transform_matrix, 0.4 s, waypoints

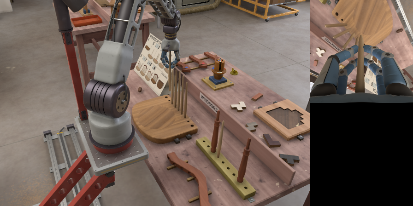R 622 360 329, 2 2 -100, -76 65 -1, 8, tips 18 -12 146, 18 11 146, -18 5 146, -18 -5 146. Base. Camera -4 -823 1012, 34 75 -57, 91 -42 -2
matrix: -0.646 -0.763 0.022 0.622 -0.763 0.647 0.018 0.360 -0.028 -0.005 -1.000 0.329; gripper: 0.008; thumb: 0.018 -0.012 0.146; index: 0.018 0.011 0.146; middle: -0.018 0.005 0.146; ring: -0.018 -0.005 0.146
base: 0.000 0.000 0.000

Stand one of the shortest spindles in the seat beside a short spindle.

matrix: -0.646 -0.763 0.023 0.658 -0.763 0.646 0.024 0.440 -0.033 -0.002 -0.999 0.317; gripper: 0.000; thumb: 0.018 0.003 0.138; index: 0.018 -0.010 0.135; middle: -0.018 -0.018 0.133; ring: -0.018 0.018 0.133
